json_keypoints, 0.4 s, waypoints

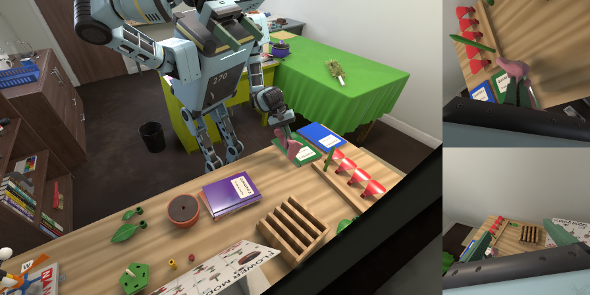R 458 -281 627, 86 12 -50, 17 -98 6, 110. L 507 2 146, 56 3 -83, -73 -45 -51, 3. Base. Camera 819 -727 796, -53 49 -69, 71 71 -4
{"right": {"points": [354.9, -295.2, 687.0, 447.0, -217.4, 623.2, 469.0, -345.3, 631.3]}, "left": {"points": [440.3, -1.9, 245.3, 498.4, -3.4, 139.7, 515.5, 7.3, 151.5]}, "base": [0.0, 0.0, 0.000]}

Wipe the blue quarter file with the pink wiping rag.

{"right": {"points": [354.8, -295.2, 687.2, 446.9, -217.3, 623.4, 469.0, -345.2, 631.6]}, "left": {"points": [449.7, -69.1, 200.7, 500.7, -97.6, 95.4, 517.5, -90.2, 103.4]}}
